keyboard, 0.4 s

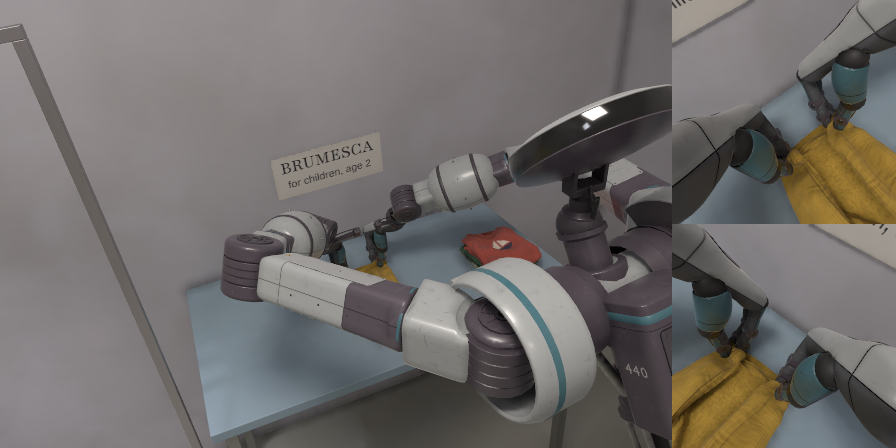R -3 1006 1377, -7 99 -14, -54 8 84, 0, tips 22 46 154, 30 66 156, 6 65 154. L -116 1007 1331, 14 99 -7, 13 -9 -99, 0, tips 22 -47 154, 32 -66 155, 7 -65 154. Base. Camera 1030, -7 53 85, 99 13 0

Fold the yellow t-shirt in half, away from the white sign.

R> d1 r20 s5 L> d1 r20 s4
